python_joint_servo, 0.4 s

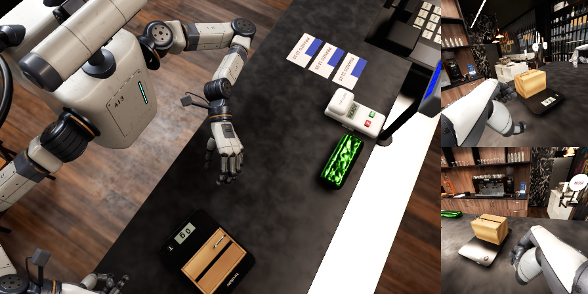R joints 124 117 -104 109 -64 65 -171, 349 -364 123, 16 63 -76, 99 -12 11, 0, tips 21 44 80, 18 48 124, 6 44 75, -10 40 66, -22 38 59. L joints 62 54 -65 137 42 -43 72, 384 -28 107, 9 -64 -76, -84 37 -40, 56, tips 15 -11 124, 21 -82 125, 4 -83 125, -12 -83 122, -28 -85 110. Torso joints 767. Camera 546 -273 915, -21 36 -91, 85 53 1
right.servo_j([2.164, 2.049, -1.820, 1.910, -1.113, 1.126, -2.986])
right.gripper.move(0.000)
right.move_thumb(0.021, 0.044, 0.080)
right.move_index(0.018, 0.048, 0.124)
right.move_middle(0.006, 0.044, 0.075)
right.move_ring(-0.010, 0.040, 0.066)
right.move_little(-0.022, 0.038, 0.059)
left.servo_j([1.084, 0.934, -1.143, 2.390, 0.737, -0.753, 1.265])
left.gripper.move(0.056)
left.move_thumb(0.015, -0.011, 0.124)
left.move_index(0.021, -0.082, 0.125)
left.move_middle(0.004, -0.083, 0.125)
left.move_ring(-0.012, -0.083, 0.122)
left.move_little(-0.028, -0.085, 0.110)
torso.move(0.767)

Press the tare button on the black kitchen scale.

finish()
